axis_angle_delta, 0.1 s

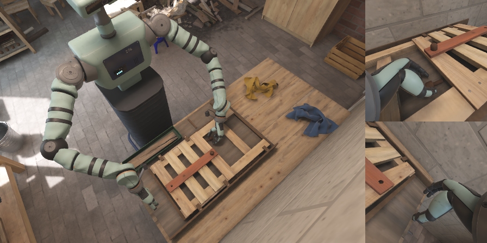R 582 -283 124, 0 0 -100, 100 -3 0, 56, tips 12 5 105, 20 74 106, 6 74 105. L 524 155 40, -19 -55 -82, -98 15 12, 19, tips 12 -17 104, 13 -61 105, 5 -36 63. Base. Camera 823 -211 1085, -41 27 -87, 64 76 -7

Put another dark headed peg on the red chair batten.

right position: 0.0 0.0 0.0; gripper: 5.6; thumb: 0.0 0.0 0.0; index: 0.0 0.0 0.0; middle: 0.0 0.0 0.0
left position: 0.2 0.0 -0.1; rotation: 0.50 -0.87 0.03 0.1; gripper: 1.9; thumb: 0.0 0.1 0.0; index: 0.0 0.0 0.0; middle: 0.0 0.0 0.0
base: 0.0 0.0 0.0
